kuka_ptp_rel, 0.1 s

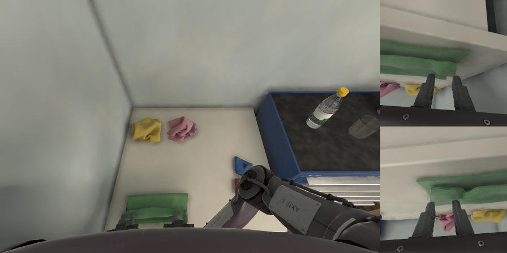R joints 40 -7 -146 76 15 -90 131, 256 41 842, 79 -1 -61, 1 100 -1, 26. L joints -52 0 -3 96 12 7 8, 245 254 843, 77 16 -62, -20 98 0, 26. Torso joints 943. Base. Head 0 54. Camera 124 1 1644, 58 0 -81, 0 -100 0

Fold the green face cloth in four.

R: PTP_REL {A1 -0.17, A2 0.51, A3 0.56, A4 1.55, A5 -0.02, A6 -0.40, A7 -0.46}
L: PTP_REL {A1 -1.50, A2 -0.10, A3 -0.21, A4 1.02, A5 0.15, A6 -0.25, A7 -0.21}
